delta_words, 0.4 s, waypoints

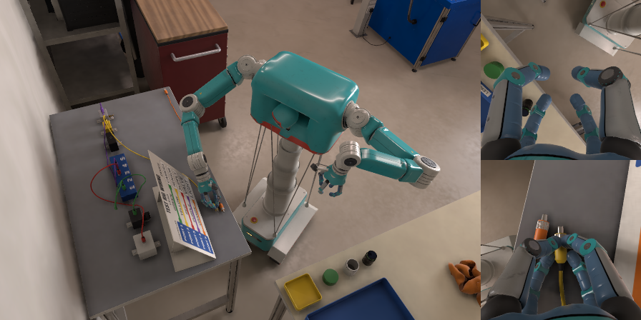R -33 1400 849, 37 74 -56, -88 47 4, 13, tips 0 -8 124, 9 0 124, 0 18 123, -19 0 122. L 395 1148 786, -13 99 1, -61 -9 79, 39, tips 0 26 123, 26 0 123, 0 -26 123, -26 0 123. Base. Camera 1419, 5 78 62, 100 -6 0

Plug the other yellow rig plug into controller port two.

R down 3 tipaway 0 close 13t500508496i488500494m500491497r508500498 L right 0 open 1t500500500i500500500m500500500r500500500 B500500500
